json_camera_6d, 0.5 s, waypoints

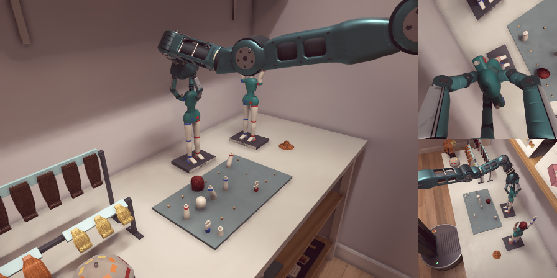R -70 -160 1056, 12 72 68, -19 69 -69, 38, tips 0 -26 151, 25 14 152, -23 13 151. Base. Camera 596, -2 -90 -44
{"arm": {"position": [-0.070, -0.160, 1.056], "rotation": [0.974, 0.052, -0.221, -0.195, 0.692, -0.695], "gripper": 0.038, "thumb": [0.000, -0.026, 0.151], "index": [0.025, 0.014, 0.152], "middle": [-0.023, 0.013, 0.151]}, "base": [0.000, 0.000, 0.000]}

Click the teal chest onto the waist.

{"arm": {"position": [-0.070, -0.161, 1.054], "rotation": [0.974, 0.052, -0.221, -0.194, 0.693, -0.694], "gripper": 0.052, "thumb": [0.000, -0.035, 0.152], "index": [0.033, 0.018, 0.152], "middle": [-0.032, 0.018, 0.152]}, "base": [0.000, 0.000, 0.000]}
